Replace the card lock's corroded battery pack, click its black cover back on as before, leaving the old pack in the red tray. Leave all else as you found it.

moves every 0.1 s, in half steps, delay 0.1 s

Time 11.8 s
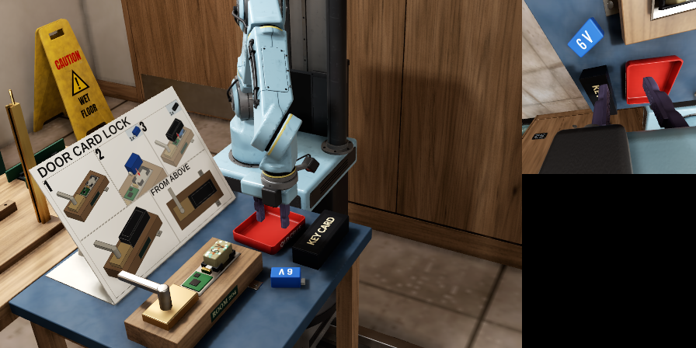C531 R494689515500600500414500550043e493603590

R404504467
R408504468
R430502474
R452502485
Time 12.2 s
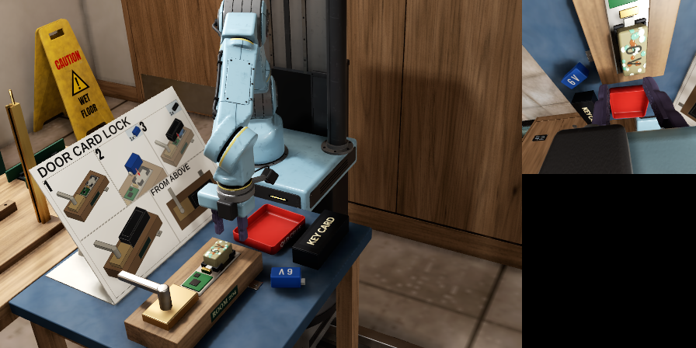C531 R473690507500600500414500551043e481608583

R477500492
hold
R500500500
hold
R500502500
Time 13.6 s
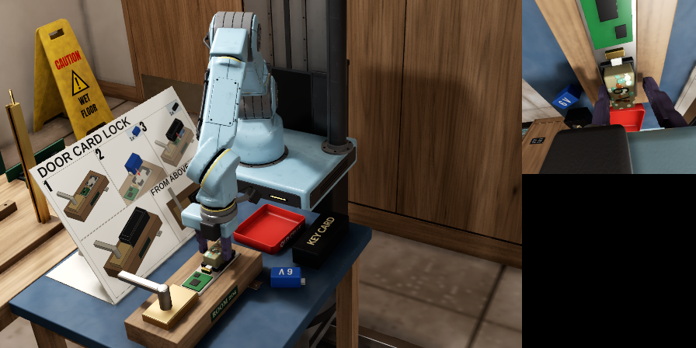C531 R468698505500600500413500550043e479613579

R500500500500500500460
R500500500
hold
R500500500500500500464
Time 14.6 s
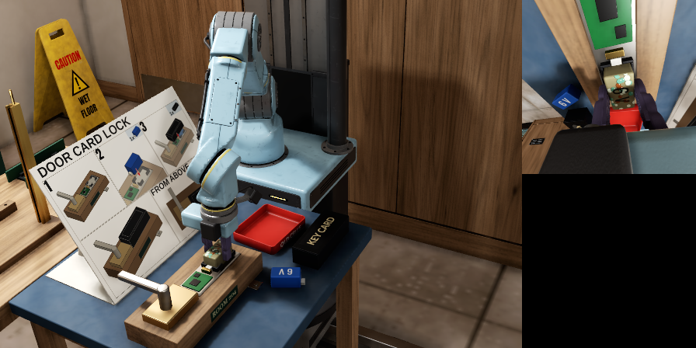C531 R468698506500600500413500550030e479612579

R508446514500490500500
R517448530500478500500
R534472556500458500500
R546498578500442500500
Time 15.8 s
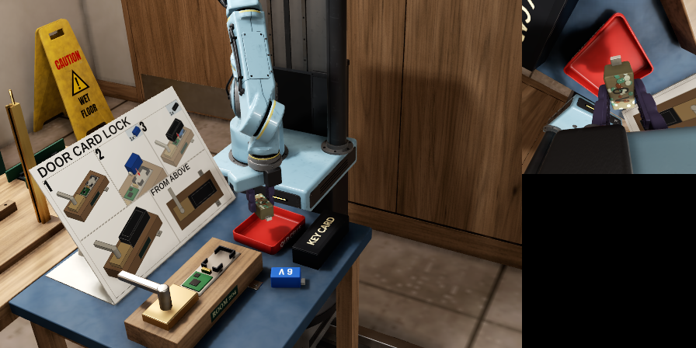C531 R491697547499600500415499447030e482591606

R503526505
hold
hold
hold
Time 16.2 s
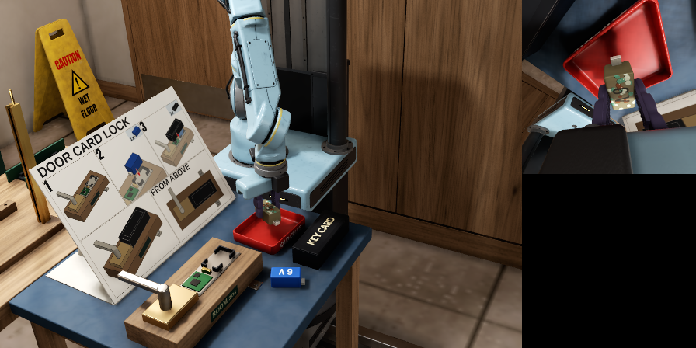C531 R492701548499600500417499444030e482592605

R502516500
R502532498
R502538498
R500532500
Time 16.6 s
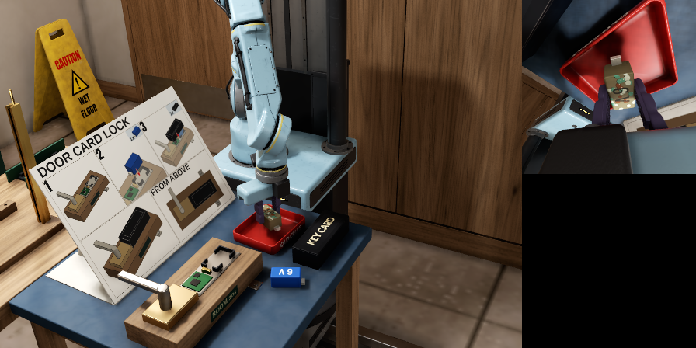C531 R493707548499600500417499444030e482594601

R500520502
R500510500500498500512
hold
hold
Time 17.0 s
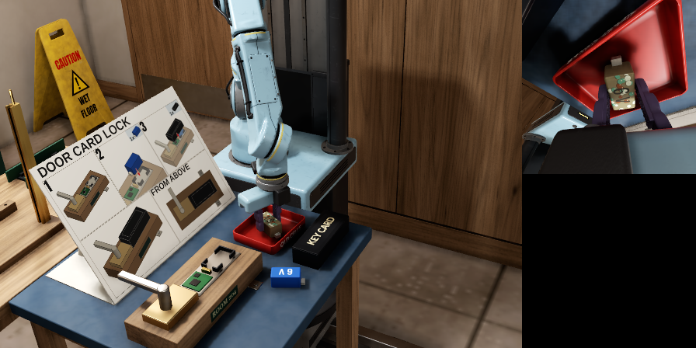C531 R493710548500600500418499443038e482595599

hold
hold
hold
R504480503
R506460503
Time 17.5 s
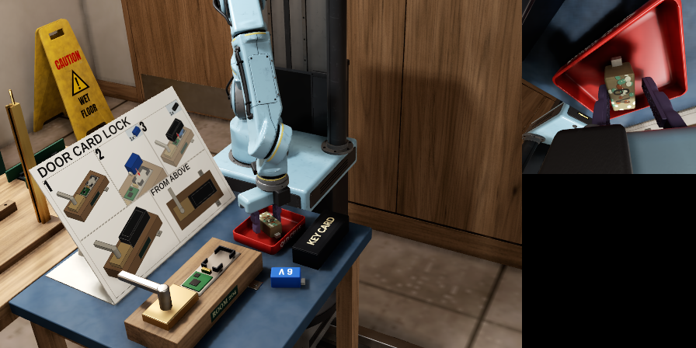C531 R493708548500600500418500443042e482594600

R506442489500490500500
R505436464500476498503
R505460434500460498500
R503492411500444500500e492536446
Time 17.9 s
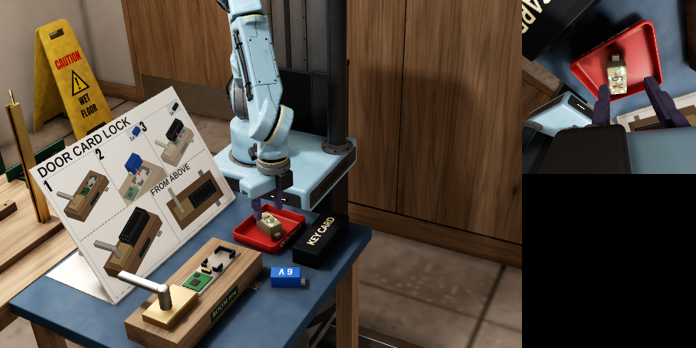C531 R494696541500600499428500430045e480593602

R503510399500438500500
R505510401500436500500
R503510401500438500500
R504510407500442500500
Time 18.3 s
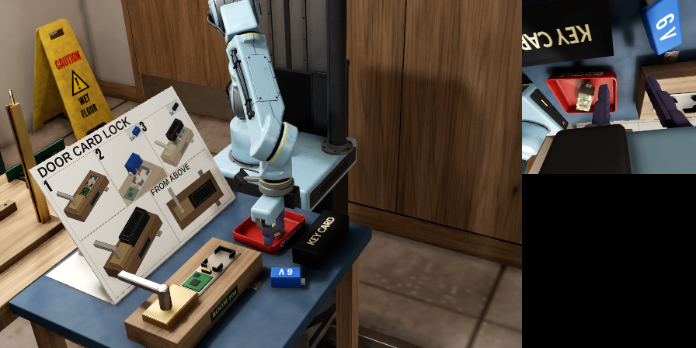C531 R495698519500600500468500405045e478605587

R504508425498454500500
R501506451498470500500
R501502476498484500500
hold
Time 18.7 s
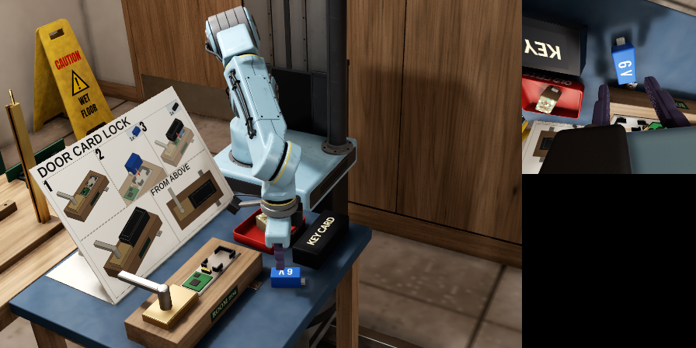C531 R496699508500600500493500400045e477613579

R500500500500500500500
hold
R500500500
R502502500
R504514499
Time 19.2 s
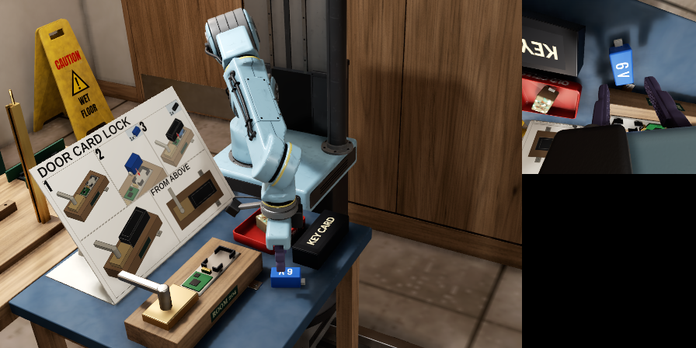C531 R496699508500600500493500400045e477613579

R507528495500498500500
R507538493
R505542493
R501536494
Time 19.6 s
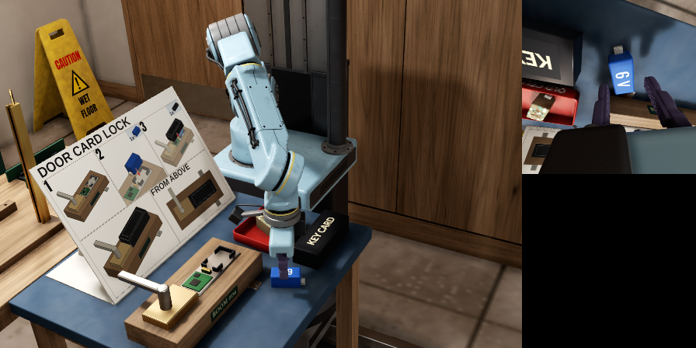C531 R497706507500600500494500400045e478617576

R499526494
R499512496
R500506498
hold
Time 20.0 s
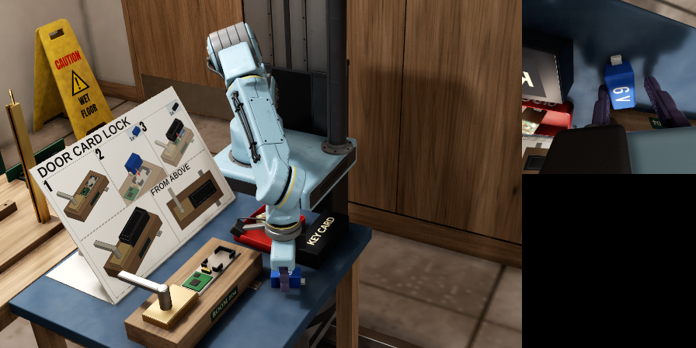C531 R497710506500600500494500400045e478619574

R500500500500500500460
R500500500500500500460
R500500500500500500460
R500500500500500500468
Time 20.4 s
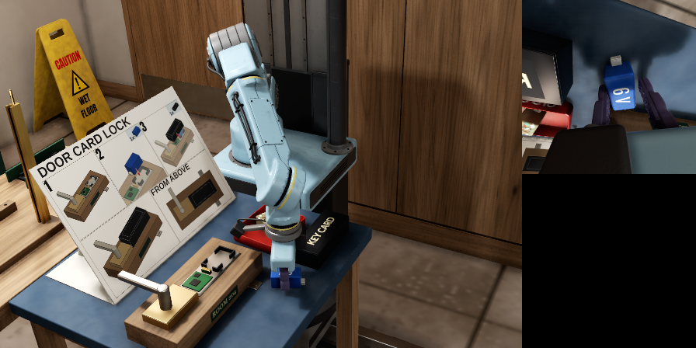C531 R497711506500600500494500400032e478619574

hold
hold
R500476500
R500452502500502500500
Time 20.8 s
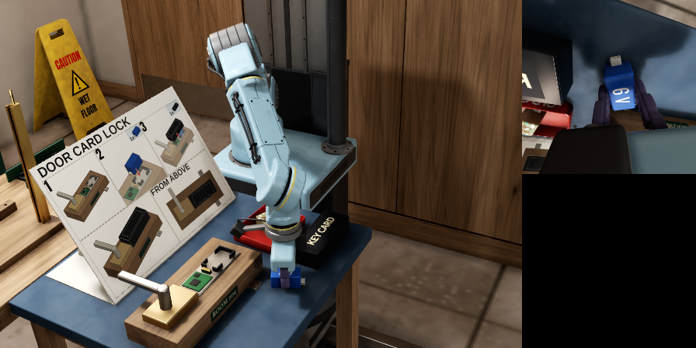C531 R497711506500600500494500400030e478619574

R492428500498520500500
R480420498496540499500
R470436498496558499500
R465460499496572499500
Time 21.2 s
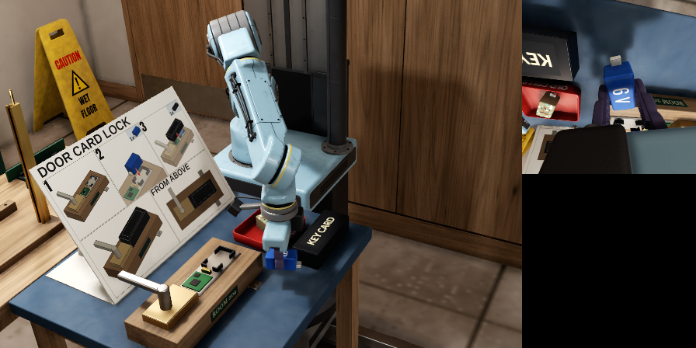C531 R495697505500600498479498402030e478613579

R464480499494576499500
R462488499494576501500
R462494499496576501500
R462498499495576503500
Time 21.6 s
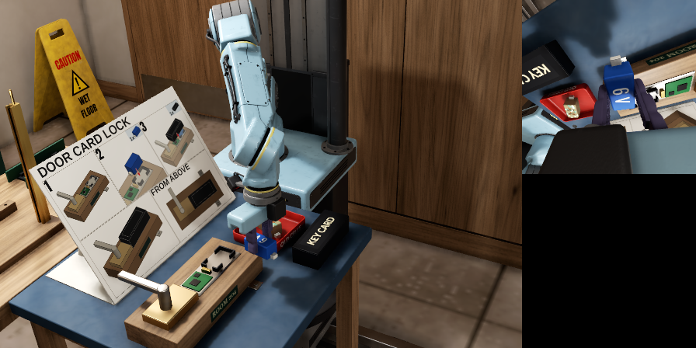C531 R487691505499600494430495429030e479608583

R461498501495576505500
R461500501495576505500
R461500501495576505500
R461500501497576506500
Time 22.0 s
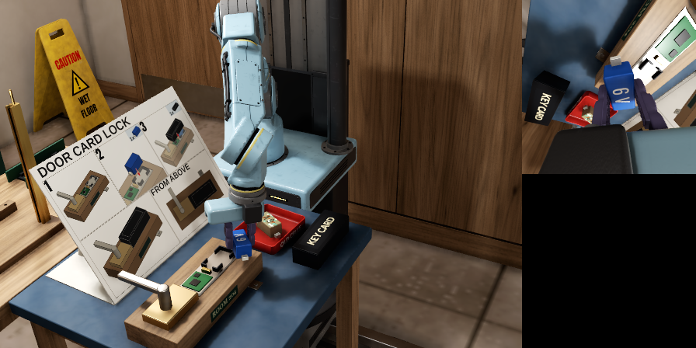C531 R477691505492599493402491486030e483608584

R461502501499578506500
R463504501499574506500
R471514501499556504500
R482524500500534502500
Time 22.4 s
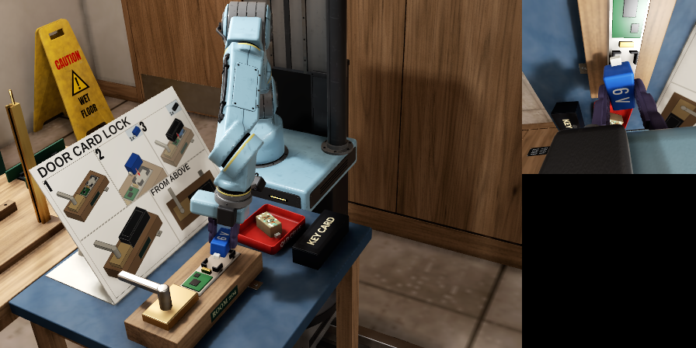C531 R469691505485599498409487540030e486610581

R492520500500518502500
hold
hold
hold
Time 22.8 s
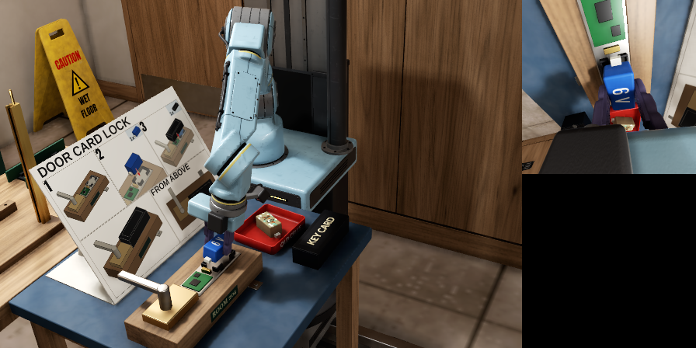C531 R468695505484599499415486550030e486612580

hold
R498504500
R500508500502502498500
R502508500
R506504501500502500500
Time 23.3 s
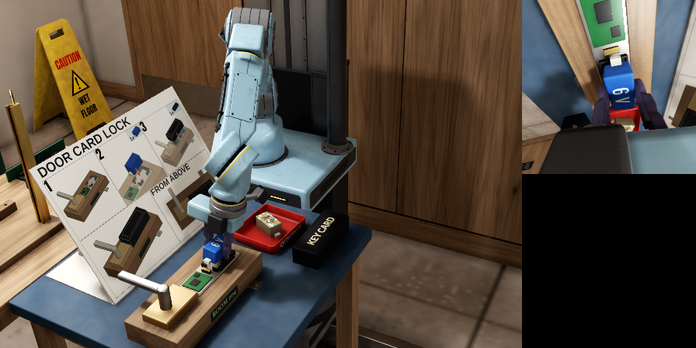C531 R468696505484599500415486551030e486612579

R506502501
R502504500
R502504500502498492500
R500504500501496484500
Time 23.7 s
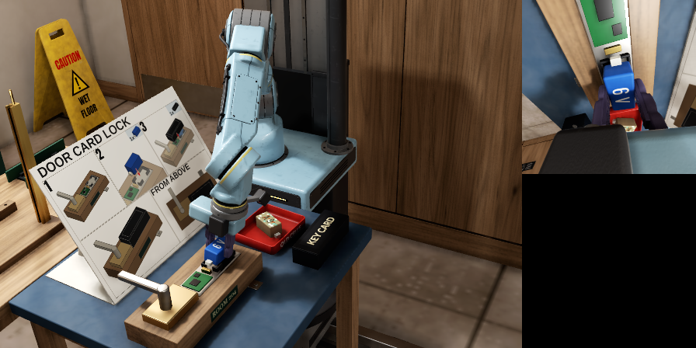C531 R468697506484599500415486551030e486613579

R498502500498498479500
R498504500498498479500
R498506500499500485500
R500508500
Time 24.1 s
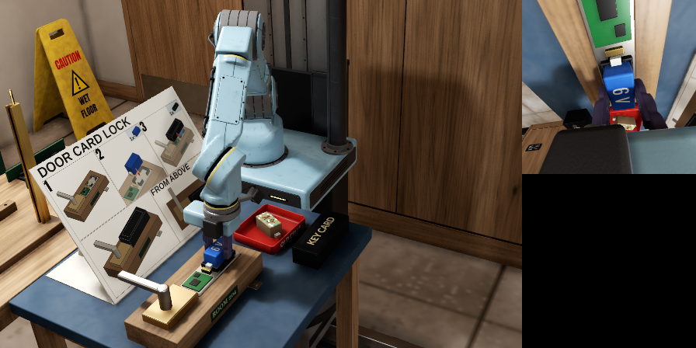C531 R468698506498600500413498550030e480612579

R500504502
hold
hold
hold
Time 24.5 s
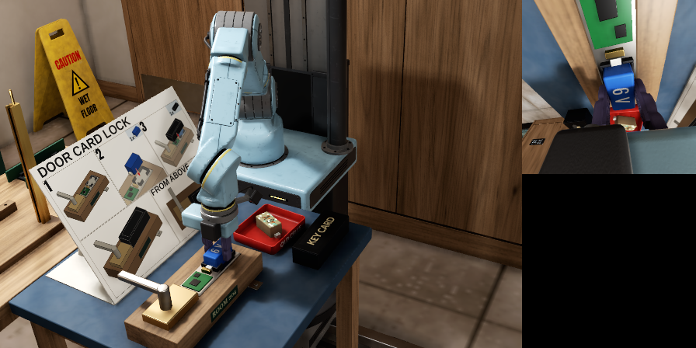C531 R468699506500600499413500550030e479613579

R500502500500500500516
hold
hold
hold
hold
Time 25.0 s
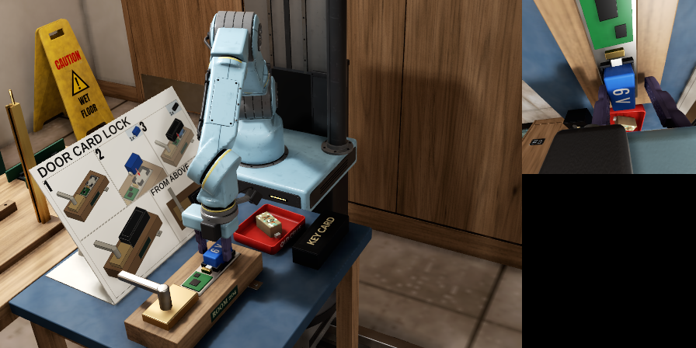C531 R468699506500600499413500550046e479613579

hold
R502482498
R509462498
R526444505
R542442514500500500526
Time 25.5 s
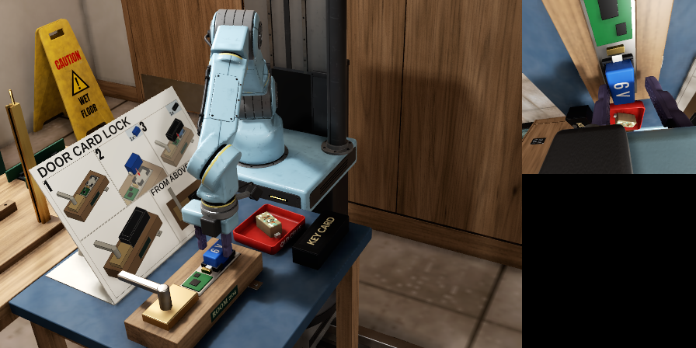C531 R469693505500600499413500550046e480610581

R566464527
R587492535
R598506539
R598506541
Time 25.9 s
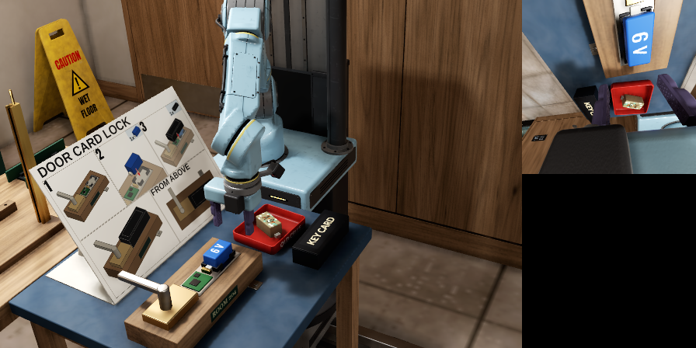C531 R485687512500600499413500550071e489604588

R598506541502500500500
R598506541
R600504542
R596506539
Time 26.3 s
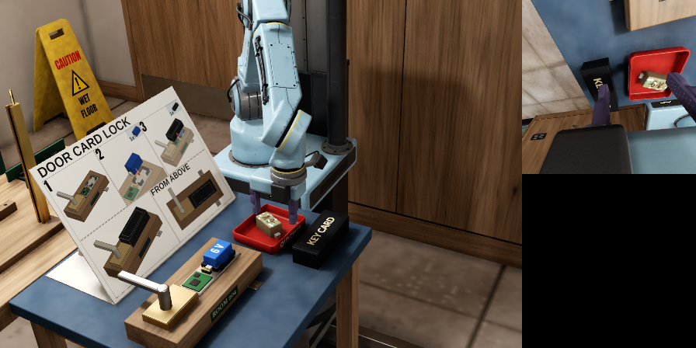C531 R503689520500600500413500550072e496601593

R594516539
R583526534
R553536522
R523540508
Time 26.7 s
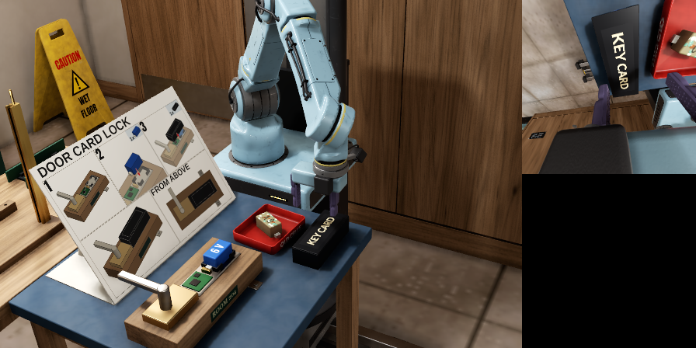C531 R523692528500600500413500550072e505600597

R506526501
hold
hold
hold
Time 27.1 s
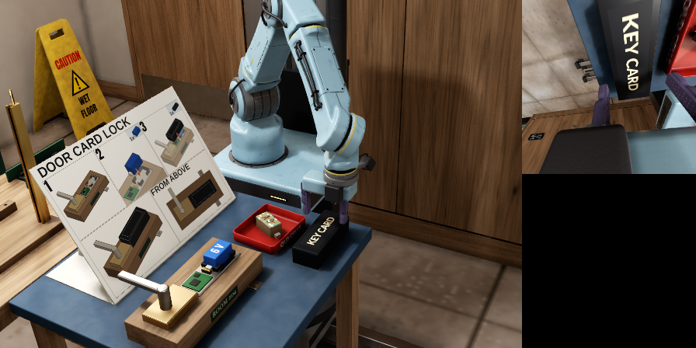C531 R526697530500600500413500550072e507601595

R494508491
R487518481
R485532481
R490540488
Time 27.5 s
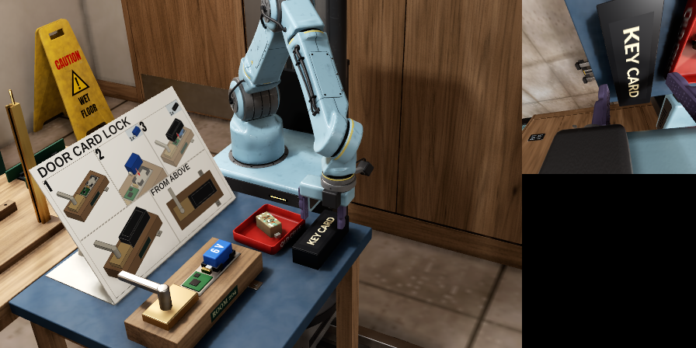C531 R524701527500600500413500550072e507604592

R493540495
R494536501
R495528503
R495524503
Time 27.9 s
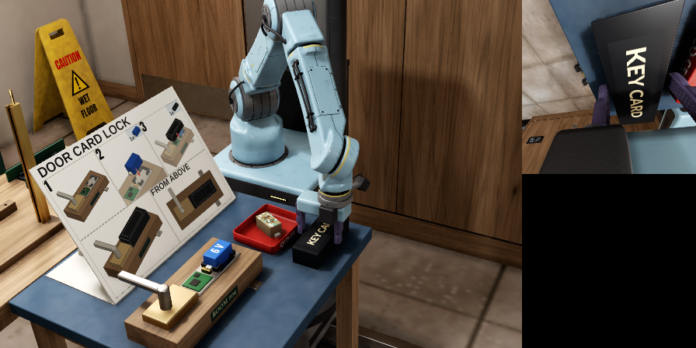C531 R523709526500600500413500550072e507607588

R498514502
hold
R500500500
R498500500500500500460
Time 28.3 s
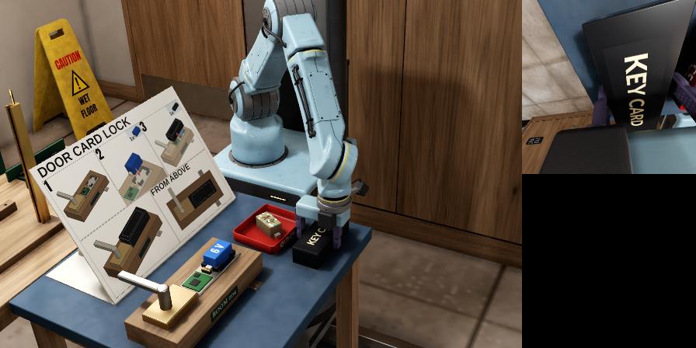C531 R523711527500600500413500550072e507608588

R500500500500500500460
R500500500500500500460
R500500500500500500460
R500500500500500500490
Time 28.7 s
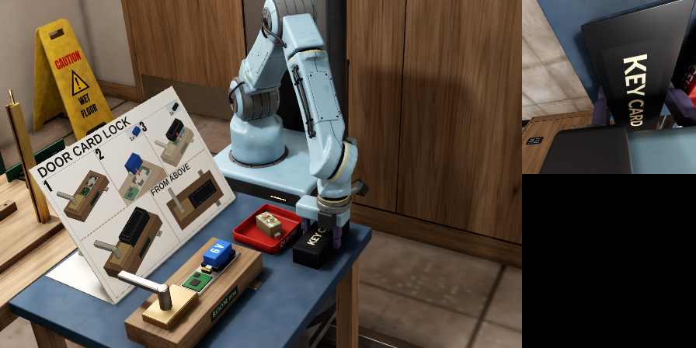C531 R523711527500600500413500550057e507608588

R500500500500500500490
R500500500500500500490
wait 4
R500480500
R500456500
R498430500
R493416495
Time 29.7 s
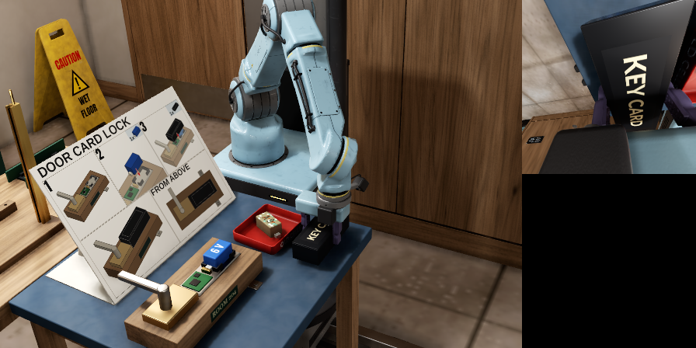C531 R523705527500600500413500550057e506604591

R474418487
R454430477
R433458467
R422482460
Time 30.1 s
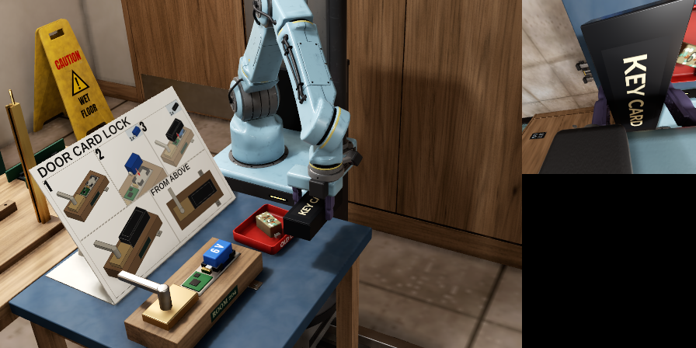C531 R516688523500600500413500550057e500601594

R417498455
R417500457
R417502457
R417502457
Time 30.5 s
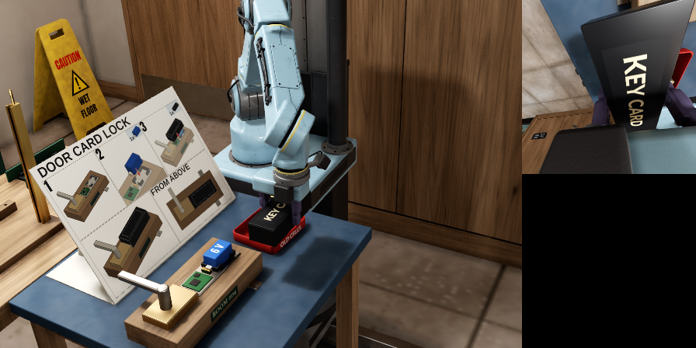C531 R497687513500600500413500550057e492605587

R417502457
R417502457
R417502457
R420502460
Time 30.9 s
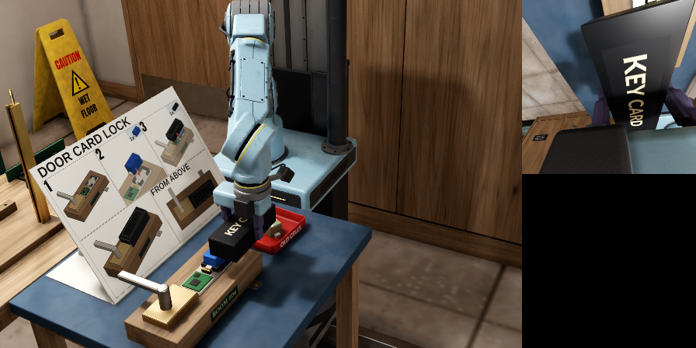C531 R479688504500600500413500550057e483611580

R437502467
R456502477
R478500488
R493500497
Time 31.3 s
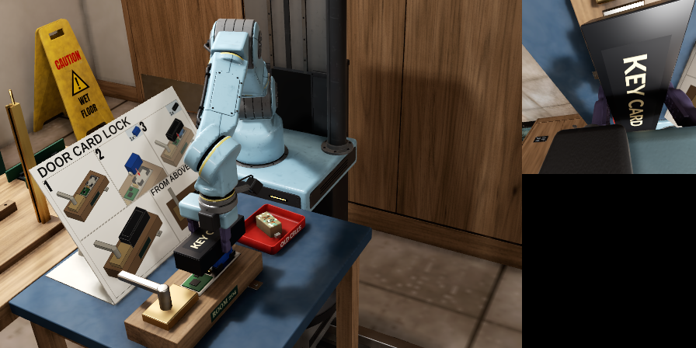C531 R468688498500600500413500550057e478616576

hold
hold
R500518500
R500536498
